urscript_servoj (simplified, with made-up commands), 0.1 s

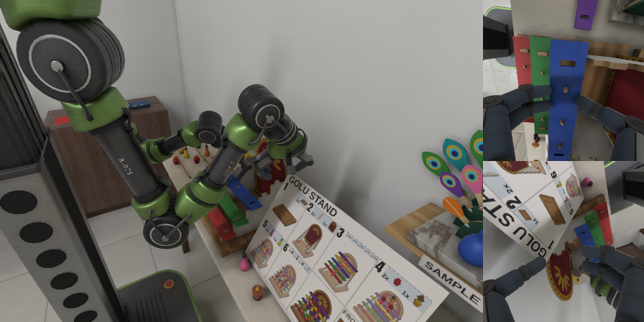R joints 21 8 140 15 -105 -162, 461 -290 291, 13 31 -94, -92 39 0, 46, tips 0 -32 129, 12 31 130, -12 31 130. L joints -47 7 112 -28 -90 -140, 423 -77 144, 0 -1 -100, 100 0 0, 32, tips 0 24 129, 12 -25 131, -12 -24 131. Torso joints 637. Base. Camera 109 -738 666, 40 76 -51, 88 -47 -1
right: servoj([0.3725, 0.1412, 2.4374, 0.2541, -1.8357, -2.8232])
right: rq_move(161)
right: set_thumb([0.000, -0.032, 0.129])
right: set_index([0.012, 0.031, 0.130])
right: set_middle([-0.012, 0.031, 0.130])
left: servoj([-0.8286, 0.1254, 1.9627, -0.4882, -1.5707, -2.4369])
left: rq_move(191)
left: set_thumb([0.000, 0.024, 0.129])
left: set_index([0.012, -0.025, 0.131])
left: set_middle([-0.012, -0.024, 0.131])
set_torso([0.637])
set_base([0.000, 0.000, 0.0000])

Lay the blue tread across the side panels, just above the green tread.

right: rq_move(160)
right: set_thumb([0.000, -0.032, 0.130])
left: servoj([-0.8276, 0.1244, 1.9622, -0.4877, -1.5689, -2.4370])
left: rq_move(220)
left: set_thumb([0.000, 0.018, 0.125])
left: set_index([0.012, -0.020, 0.130])
left: set_middle([-0.012, -0.019, 0.128])
